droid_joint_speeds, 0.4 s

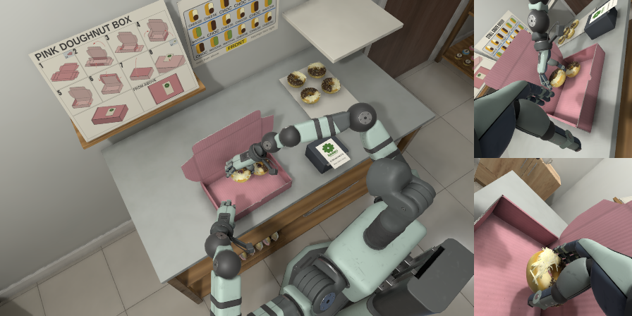R joints 125 8 66 86 33 -14 -53, 528 104 894, 6 8 -99, 55 83 10, 76, tips 11 -3 104, 18 89 104, 3 82 105, -10 81 102. L joints 154 81 70 125 69 -28 -73, 390 257 963, 13 -13 -98, -70 69 -18, 79, tips 13 7 104, 18 -84 106, 3 -85 106, -11 -86 102. Torso joints 541. Base. Camera 57 428 1987, 42 -28 -86, -65 -76 -7

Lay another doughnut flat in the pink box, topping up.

[-0.27, 0.05, -0.10, 0.00, -0.13, 0.17, -0.20, 0.08, 0.000, 0.000, 0.000, 0.000, 0.000, 0.000, 0.000, 0.000, 0.000, 0.000, 0.000, 0.000, 0.01, 0.01, 0.00, 0.00, 0.01, -0.01, 0.00, 0.03, 0.000, 0.000, 0.000, 0.000, 0.000, 0.000, 0.000, 0.000, 0.000, 0.000, 0.000, 0.000, -0.001, 0.000, 0.000, 0.000]
